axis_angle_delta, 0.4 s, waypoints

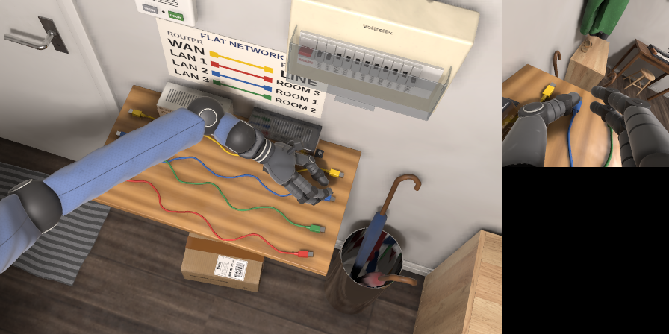R 581 -941 69, -26 -78 -56, -95 9 31, 18, tips 0 -21 177, 15 19 178, -15 19 178. Base. Camera 34 -766 1432, 40 0 -91, 0 -100 0

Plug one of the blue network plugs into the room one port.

position: 0.7 -0.2 -1.8; rotation: -0.01 -0.02 1.00 0.6; gripper: 1.8; thumb: 0.0 0.0 0.0; index: 0.0 0.0 0.0; middle: 0.0 0.0 0.0
base: 0.0 0.0 0.0
